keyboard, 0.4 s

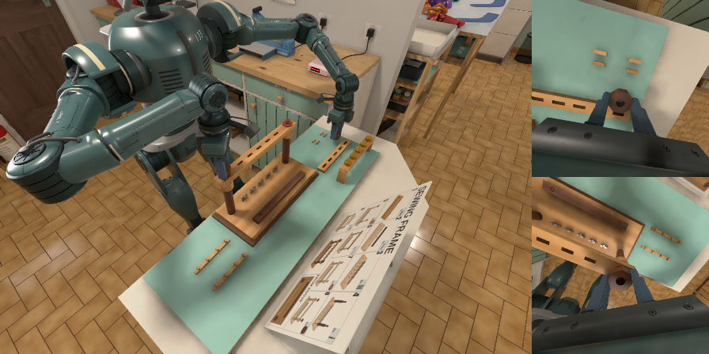R -115 474 468, 0 100 0, -2 0 -100, 36. L 266 652 827, 0 100 1, 63 -1 78, 36. Base. Camera 712, -1 74 68, 100 2 0

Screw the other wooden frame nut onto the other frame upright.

R> x35 L> a47 r64 s32 q17 x36
